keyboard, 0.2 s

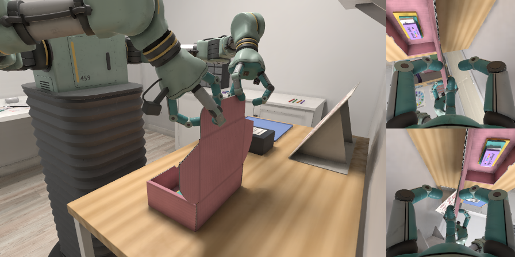R 39 131 435, 55 80 25, -38 -3 92, 35, tips 0 -25 133, 22 13 133, -22 13 133. L 134 131 562, -9 80 -60, 99 3 -11, 34, tips 0 25 133, 22 -13 133, -22 -12 133. Base. Camera 396, 0 33 94, 100 -1 0

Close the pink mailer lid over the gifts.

R> a4 f2 w5 i1 q4 l2 x1 L> a6 f2 w3 k3 e5
